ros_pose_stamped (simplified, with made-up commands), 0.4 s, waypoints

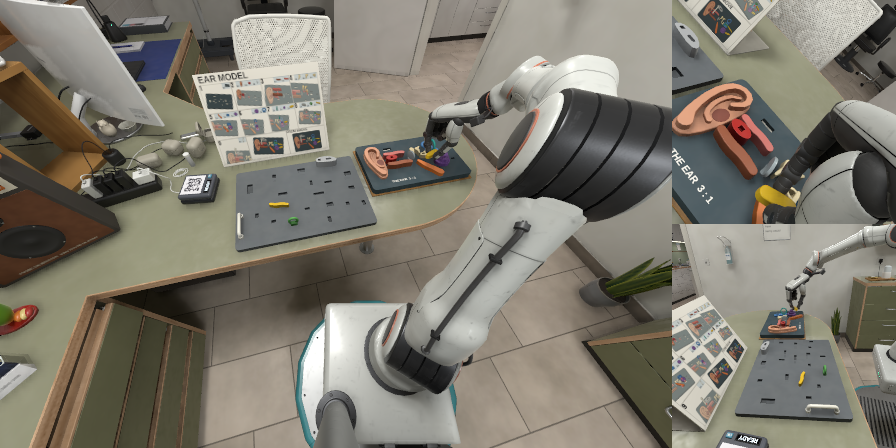R 640 -171 113, 2 1 -100, 84 54 2, 2, tips 21 49 176, 22 82 178, 9 63 94, -14 58 83, -31 58 76. Camera 12 156 602, 56 0 -83, 0 -100 0
pose: {position: {x: 0.6395, y: -0.1710, z: 0.1125}, orientation: {x: 0.477, y: 0.879, z: 0.009, w: 0.005}}
gripper: {position: 0.0020}
thumb: {thumb_x: 0.0214, thumb_y: 0.0493, thumb_z: 0.1759}
index: {index_x: 0.0225, index_y: 0.0825, index_z: 0.1778}
middle: {middle_x: 0.0094, middle_y: 0.0628, middle_z: 0.0944}
ring: {ring_x: -0.0138, ring_y: 0.0579, ring_z: 0.0833}
little: {little_x: -0.0305, little_y: 0.0579, little_z: 0.0756}

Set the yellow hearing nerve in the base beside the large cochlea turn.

pose: {position: {x: 0.6873, y: -0.2607, z: 0.1129}, orientation: {x: 0.484, y: 0.875, z: -0.002, w: -0.007}}
gripper: {position: 0.0000}
thumb: {thumb_x: 0.0225, thumb_y: 0.0634, thumb_z: 0.1713}
index: {index_x: 0.0248, index_y: 0.0681, index_z: 0.1730}
middle: {middle_x: 0.0094, middle_y: 0.0639, middle_z: 0.0888}
ring: {ring_x: -0.0147, ring_y: 0.0604, ring_z: 0.0797}
little: {little_x: -0.0306, little_y: 0.0594, little_z: 0.0723}
